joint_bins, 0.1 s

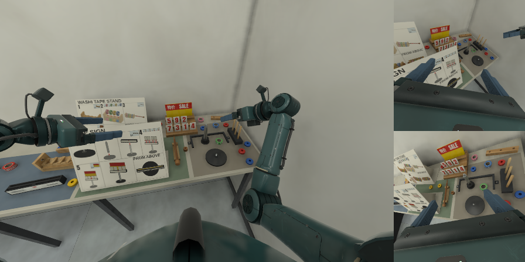R joints 36 -8 16 104 21 -102 160, 579 -184 1113, 61 46 -64, 39 -88 -26, 110. L joints 3 59 14 128 -99 60 -7, 457 272 1179, 69 -54 -48, -61 -79 0, 110. Torso joints 508. Base. Camera 114 -4 1445, 76 -3 -65, -4 -100 0

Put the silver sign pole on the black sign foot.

128 128 128 128 128 128 128 255 128 128 128 128 128 128 128 255 128 138 141 127
